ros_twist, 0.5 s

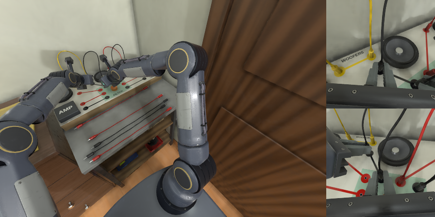R 679 -150 78, 72 24 -64, 31 -95 -1, 11. L 751 -85 77, 65 -41 -64, -53 -85 0, 11. Base. Camera 33 -48 545, 50 -39 -77, -62 -79 0

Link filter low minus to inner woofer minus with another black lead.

right_twist: {linear: {x: -0.002, y: 0.001, z: -0.024}, angular: {x: 0.00, y: 0.00, z: 0.00}}
right_gripper: {position: 0.000}
left_twist: {linear: {x: -0.004, y: 0.001, z: -0.024}, angular: {x: 0.00, y: 0.00, z: 0.00}}
left_gripper: {position: 0.000}
cmd_vel: {linear: {x: 0.000, y: 0.000}, angular: {z: 0.000}}
